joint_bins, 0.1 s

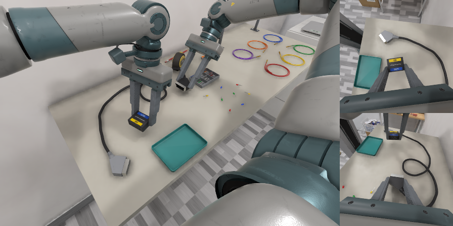R joints -32 112 13 95 -30 69 -101, 490 -446 42, -6 64 -77, 100 8 0, 49. L joints 104 -20 -93 78 110 -98 23, 430 -217 61, -7 23 -97, 96 29 0, 54. Torso joints 575. Camera 115 -56 449, 52 -44 -73, -64 -77 0

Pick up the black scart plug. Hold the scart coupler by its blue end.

120 133 134 126 129 135 117 77 128 126 130 131 121 127 106 88 128
